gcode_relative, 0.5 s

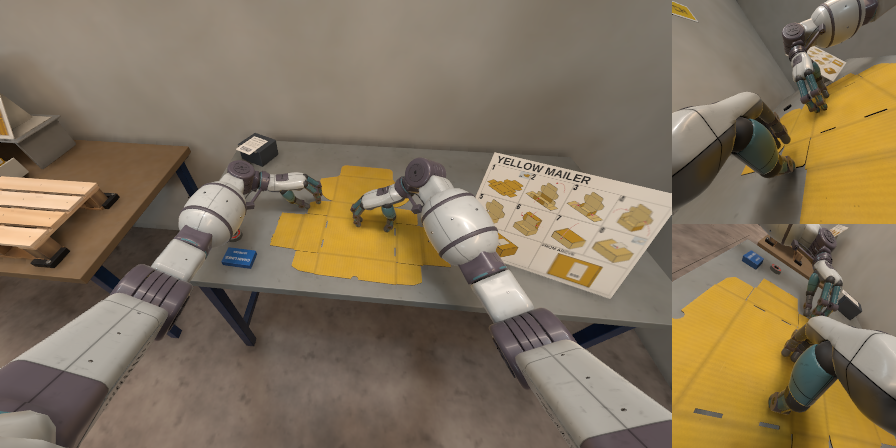R 744 -83 822, 0 0 -100, 25 97 0, 74, tips 22 10 153, 30 105 155, 6 105 154. L 827 130 837, 15 -52 -84, -21 82 -54, 26, tips 20 -30 155, 30 -77 155, 6 -77 155. Base. Head 3 49. Camera 152 5 1497, 66 4 -75, 6 -100 0

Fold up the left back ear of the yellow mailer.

T1 G91 G1 X0.0 Y0.0 Z0.0 A0.0 B0.0 C0.0 S79.1
T1 M100 (index) -0.5 2.1 -0.6
T1 M100 (middle) 0.3 1.1 0.0
T2 G91 G1 X-2.2 Y-21.9 Z36.7 A0.0 B0.0 C0.0 S12.5
T2 M100 (thumb) 1.0 -8.7 -2.4
